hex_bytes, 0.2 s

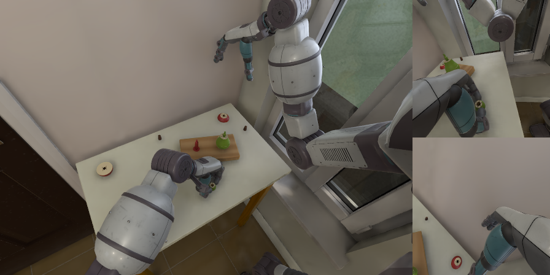R 123 445 653, 0 100 0, -72 0 69, 119, tips 21 -14 152, 30 130 154, 6 130 155. L 69 722 330, 20 96 -20, -57 -5 -82, 11, tips 25 -35 134, 26 -78 135, 9 -54 80. Camera 723, 5 79 61, 100 -6 0

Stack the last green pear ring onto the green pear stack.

80080080080080080000080080080080080080080080080082B7F7749800800800FFF8008008008008008008007E57EF
